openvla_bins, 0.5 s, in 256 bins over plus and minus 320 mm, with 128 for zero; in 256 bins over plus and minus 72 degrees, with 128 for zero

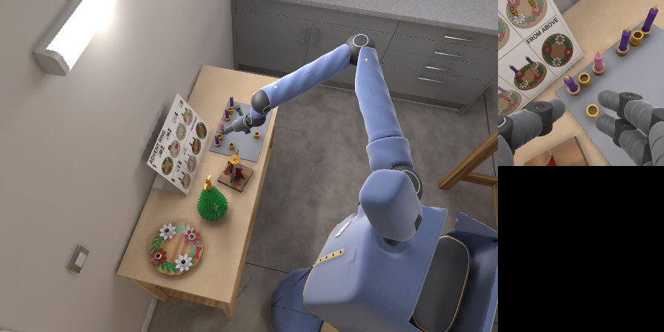R -79 -182 1651, -42 7 90, 83 -37 42, 34, tips 0 -29 177, 15 28 178, -15 27 178. Base. Camera 1576, 1 -49 -87

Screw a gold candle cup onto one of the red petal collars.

130 142 164 127 129 131 56 128 128 128 128 128 128 128 128 128 128 128 128
